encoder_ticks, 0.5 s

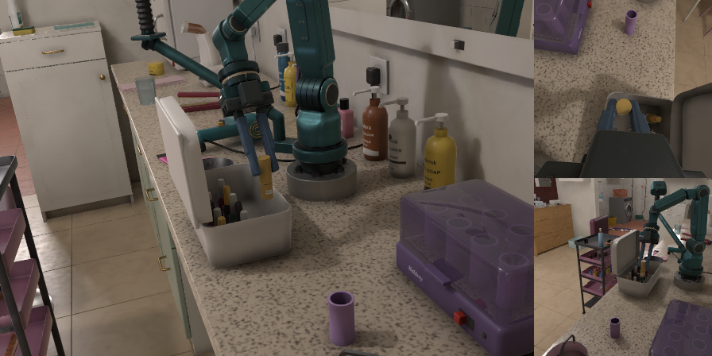R joints 13 0 115 35 54 -80, 267 15 152, 35 39 -85, 75 -66 0, 20. Camera 1022 440 484, -81 -45 -38, -46 89 -9
2195,2047,3362,2446,2657,1139,20

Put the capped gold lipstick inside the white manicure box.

2200,2125,3428,2525,2546,1016,0
